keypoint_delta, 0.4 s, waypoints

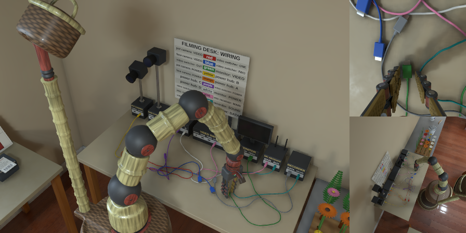R 254 1384 1123, -1 100 2, 88 0 48, 32. Base. Camera 2271, -1 63 78, 100 1 0

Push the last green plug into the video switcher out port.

R499501500529500515473499484 B500500500
